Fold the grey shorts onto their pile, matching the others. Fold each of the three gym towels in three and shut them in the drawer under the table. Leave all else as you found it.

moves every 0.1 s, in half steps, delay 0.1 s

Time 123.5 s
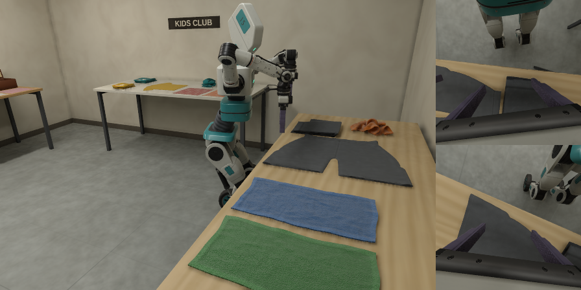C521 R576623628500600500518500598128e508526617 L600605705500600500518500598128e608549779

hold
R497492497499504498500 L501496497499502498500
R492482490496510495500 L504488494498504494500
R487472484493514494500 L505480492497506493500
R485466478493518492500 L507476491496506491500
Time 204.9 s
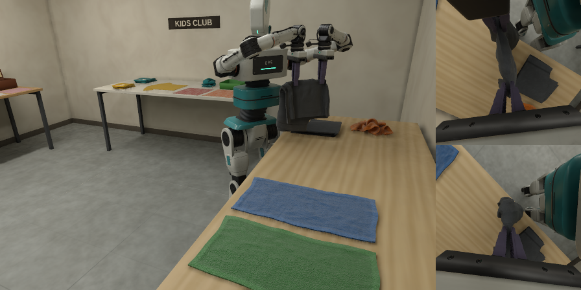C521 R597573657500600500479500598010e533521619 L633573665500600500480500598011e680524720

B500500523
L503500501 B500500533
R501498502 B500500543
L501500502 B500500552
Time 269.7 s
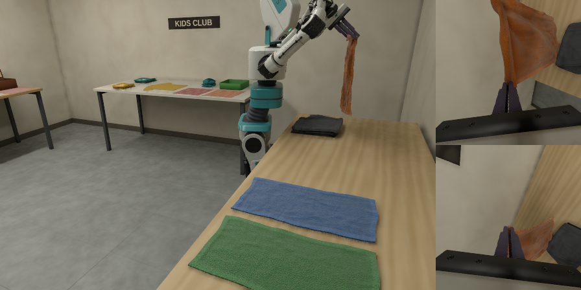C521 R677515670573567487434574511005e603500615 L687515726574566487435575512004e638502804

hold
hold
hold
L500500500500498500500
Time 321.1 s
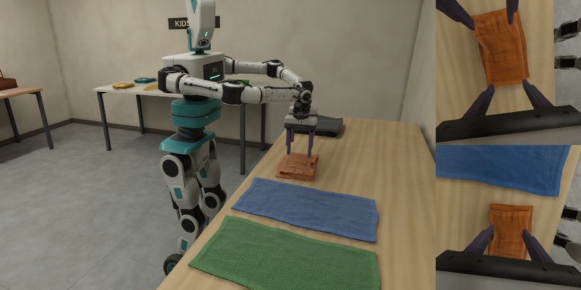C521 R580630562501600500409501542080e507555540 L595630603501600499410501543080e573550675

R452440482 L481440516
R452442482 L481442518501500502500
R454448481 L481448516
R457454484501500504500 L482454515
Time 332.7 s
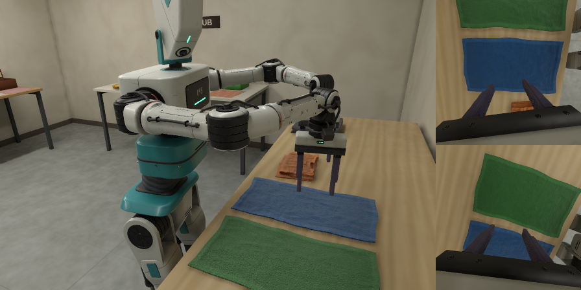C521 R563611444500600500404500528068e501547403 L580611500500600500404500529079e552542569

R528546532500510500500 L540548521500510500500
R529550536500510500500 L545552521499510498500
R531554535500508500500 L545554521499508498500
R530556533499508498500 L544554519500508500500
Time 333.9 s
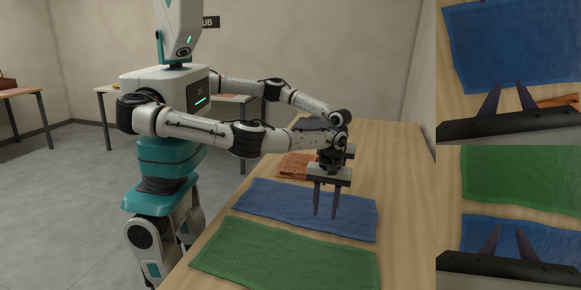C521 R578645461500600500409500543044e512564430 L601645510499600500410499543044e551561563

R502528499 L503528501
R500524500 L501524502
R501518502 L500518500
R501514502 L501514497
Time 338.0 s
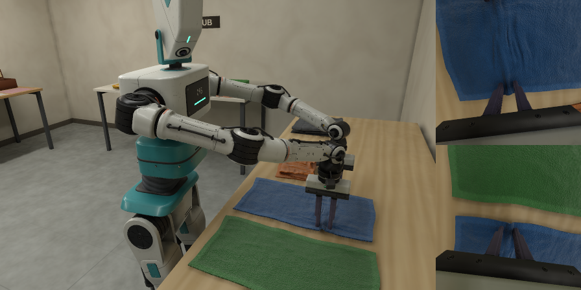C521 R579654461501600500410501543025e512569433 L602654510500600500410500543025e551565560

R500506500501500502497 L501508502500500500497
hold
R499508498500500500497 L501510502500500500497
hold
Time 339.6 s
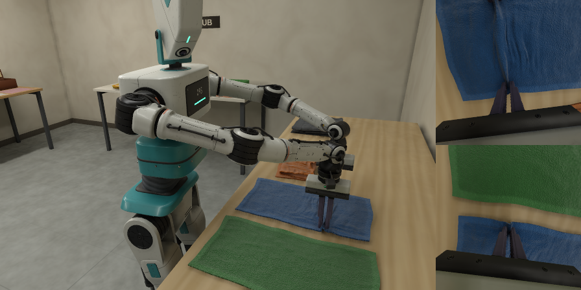C521 R579654461501600500409501542009e512569433 L602654510500600500410500543010e551565560

R500508500501500502497 L501508502500500500497
L501508502500500500507
L501510502500500500507
hold
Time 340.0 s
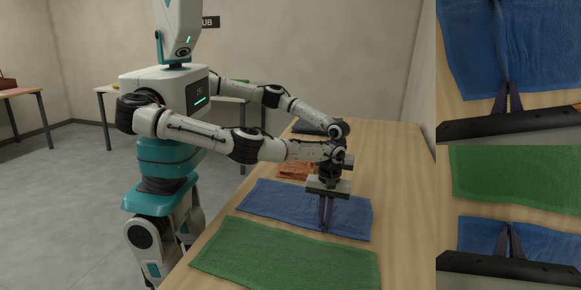C521 R579654461500600500409500542007e512569433 L602654509500600500410501543008e551565560

hold
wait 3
L499510503501500502490
hold
hold
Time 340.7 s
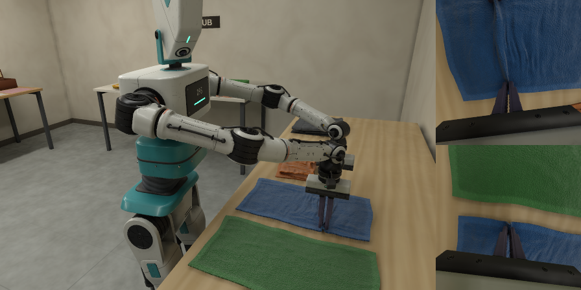C521 R579654461500600500409500542007e512569433 L602654509500600500410500543005e551566560

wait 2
R497506499 L499508503
R494498500 L496500506
R491488504501502502500 L490490508503498501500
R487480505 L487480510
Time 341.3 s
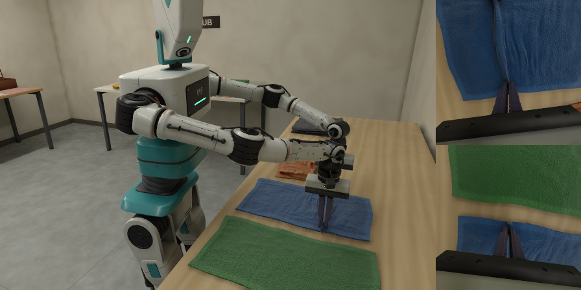C521 R578653462500600500409500543006e511568431 L601653510500600500409500542005e551565562

R487474505500502500490 L486474508
R485472506 L486472508
R483472507 L484472508
R481472507 L484472508
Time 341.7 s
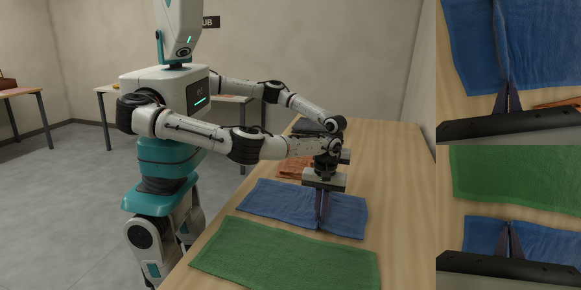C521 R575647463500600500410500543005e511566426 L598647512500600501409500542004e551561567

R481472507 L482472509
R479472508 L480472510
R478472509 L478472511
R476470511 L476472511
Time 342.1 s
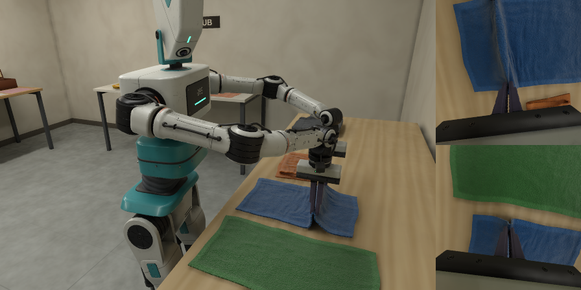C521 R570641465500600500410500543005e510563422 L593641514500600501409500542004e551557573

R476470511 L476470511
R473470513e495480482 L473470513
R469470514501500502500e495478482 L470468516
R469468514 L470468516
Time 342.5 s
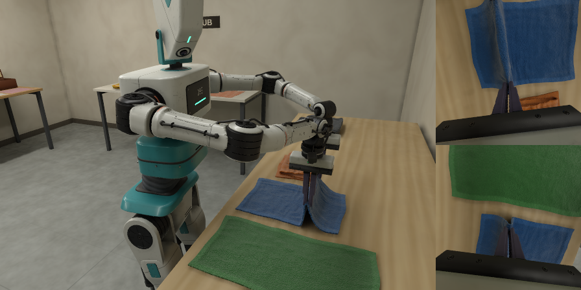C521 R565634468500600500410500543005e509559418 L587634517500600501409500542005e550553580

R468470517 L468470517
R466474517 L466472517
R466476517 L466476517
R466478517 L466480517
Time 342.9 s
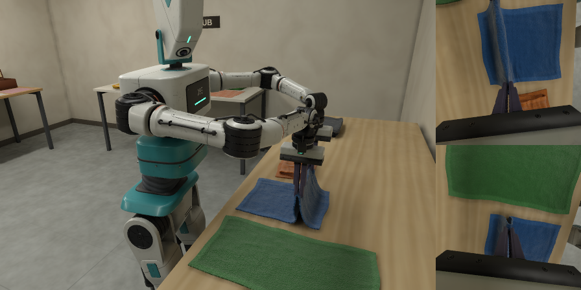C521 R557628472500600500410500543005e508556415 L580628520500600501409500542005e548550587

R466482517 L466484517500500500500
R464486518500500500500 L464486518
R464488518499500498500 L463488521499500498500
R464490518499500496500 L465490520499500496500
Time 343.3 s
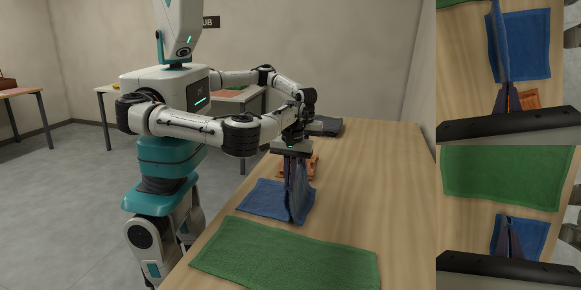C521 R550625476501600500410501543005e507555413 L572625525501600500409501542005e546549595

R464492518498500494500 L464492518497500497500
R464496518497500497500 L464494518499500496500
R466500517497500497500e501492502 L466498517499500496500
R467506519499500496500e503494503 L469506519499500496500
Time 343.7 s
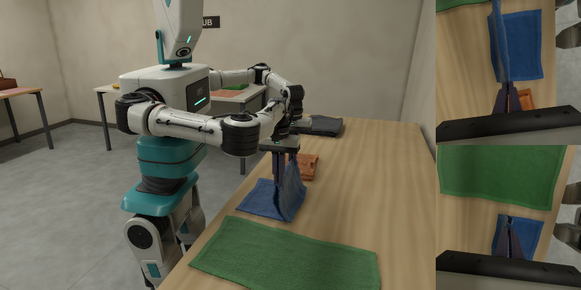C521 R543624479504600498410504543005e507554413 L566623528504600498410505542004e543548600

R469514519499500496500 L469516519499500496500e483504528
R468522517497500497500 L470522518499500496500
R470524516499500496500 L472524515499500496500
R470532516499500496500 L470532516499500496500
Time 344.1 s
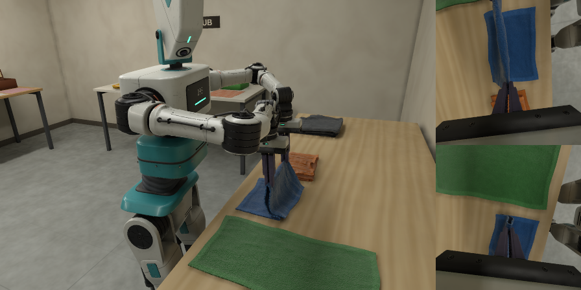C521 R535628484508600496410509543005e508555414 L558628533507600497410508542004e538549607

R473532515499500496500 L473532515498500494500
R473530515498500494500 L473532515498500494500
R473528513498500494500 L473528513
R473528513498500494500 L473528513499500496500
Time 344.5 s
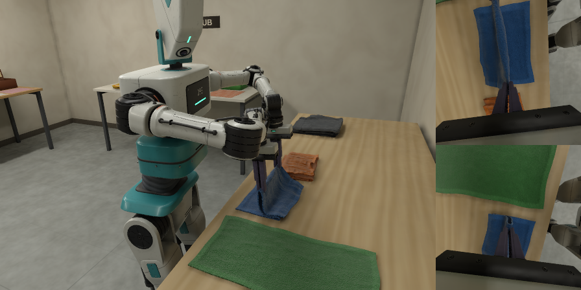C521 R529634487511599495411512543005e508558417 L552634536511599495410512542004e535552612

R474530510497500497500 L473528513498500494500
R474528510497500497500 L475530512498500494500
R475528512498500494500 L476528511496500495500
R478526511498500494500 L476528511
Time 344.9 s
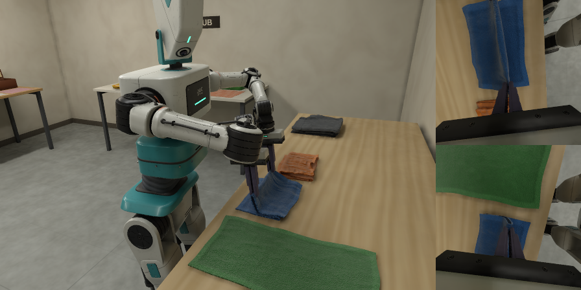C521 R524641489515599493411516543005e509562420 L547641538514599493411516542004e532555615

R479526508499500496500 L478526511499500496500
R481522507 L482522509
R484520508499500498500 L484520508499500496500
R486518508499500496500 L486518508
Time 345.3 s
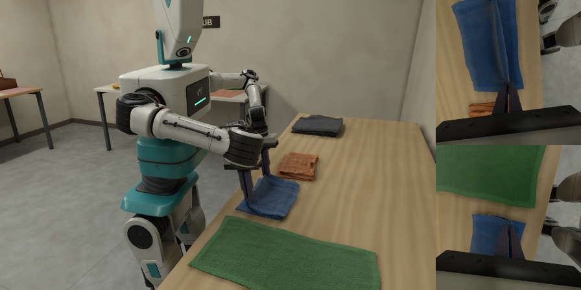C521 R520645491516598493411518542005e509565422 L543645540516598492411518542004e530557617

R487516505 L488516507499500498500
R487514505 L490514506499500498500
R489514504 L489512504
R491512504497500499500 L491512504
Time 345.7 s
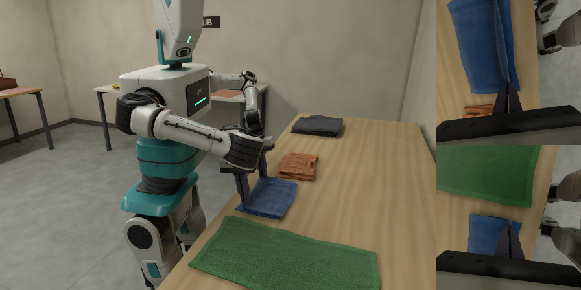C521 R517649493518598492411519542005e509568424 L540649541518598492411520542004e528559618

R493510503 L493510505499500498500
L495506504
hold
hold
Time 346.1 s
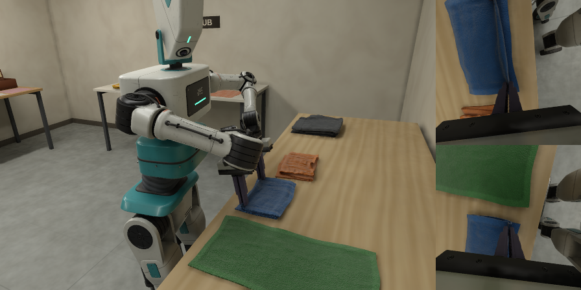C521 R516650493518598491412520542005e510569426 L539650542518598491411520542004e528560619

hold
R498498501500500500519 L502498499502500499520
L501496497
R500496500 L501494497499500498500
R500496500
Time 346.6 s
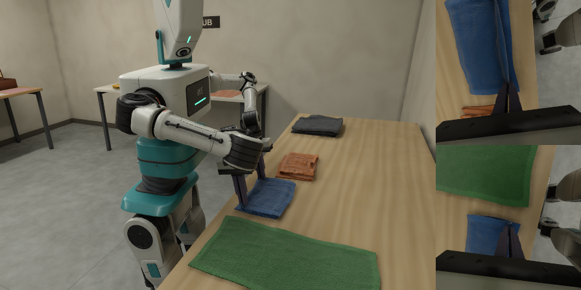C521 R516650493518598491412520542005e510569425 L539650542518598492411520542007e528560618

R501496502 L501498502
L500498500
R498498501 L498498501501500502500
R494500502503500503500 L494500502501500504500
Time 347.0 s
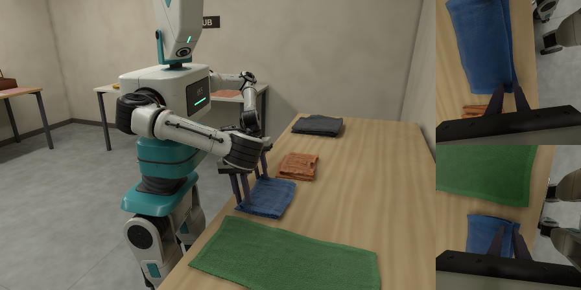C521 R516649493518598491412520542024e510569426 L539649542519598491412521542024e528560619

R491500504504500505500 L491500504503500507500
R489500504504500509500 L489500504505500509500
R486500508504500511500 L487500505506500510500e512492491
R486500508506500510500 L485500506504500511500
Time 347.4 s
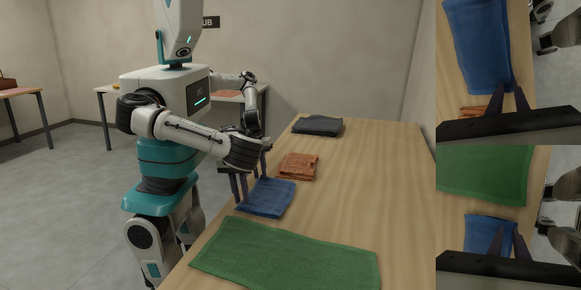C521 R514649494513599494411515542024e509569424 L537649543513599494411515542024e529559618

R483500507506500510500 L484500508504500511500
R483500507504500511500 L484500508504500511500
R486500508504500509500 L487500505505500509500
R490498506503500507500 L489498504505500507500
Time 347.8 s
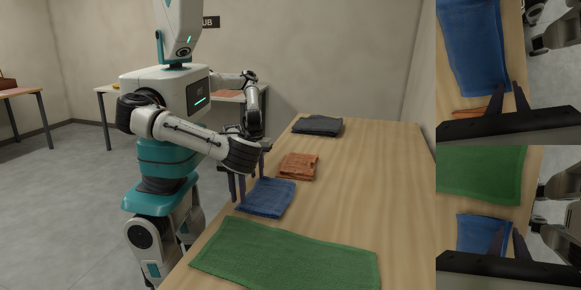C521 R510649496506600498410506543024e508571423 L533649544505600498410506542024e530558617

R491492504503500507500 L491492504503500507500
R493486503502500506500 L491484505502500506500
R494478502501500504500 L493478505501500504500
R496474501 L494474502
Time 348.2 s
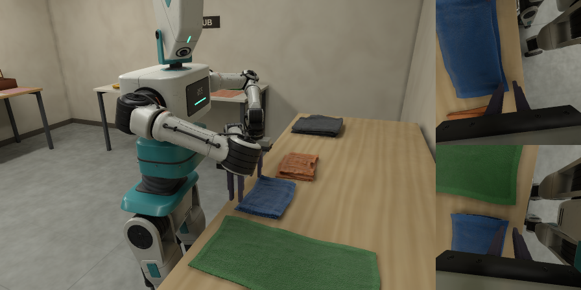C521 R508647497501600500410501543024e508570422 L531647545501600500410501543024e530557617

R500472500 L499472498
R504472499 L504472499
R507472495 L507472497
R510470494 L511470496
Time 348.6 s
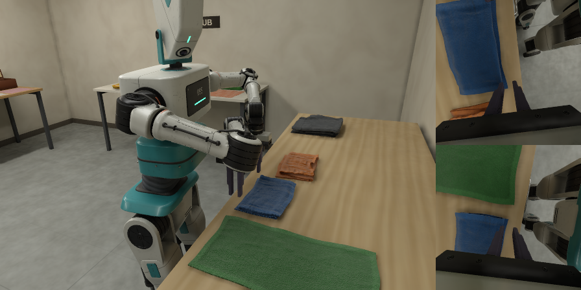C521 R508641497501600500410500543024e509567421 L532641545501600500410501543024e529555618

R515468494 L514468492
R519468493 L520466490
R522466489 L522466489
R524464489e501472485 L524466489
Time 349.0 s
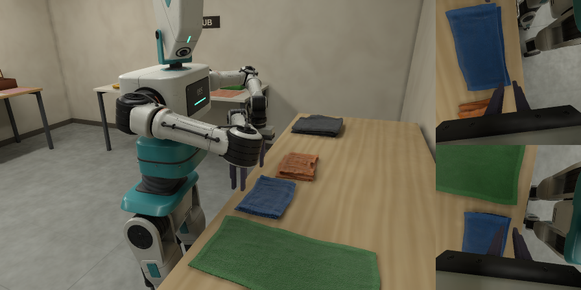C521 R511635495501600500410500543024e509564420 L534635544501600500410500543024e530553617

R527464487e500470489 L525464488e515480490
R529464487 L529462487
R529464487 L531464486
R531464486 L531464486
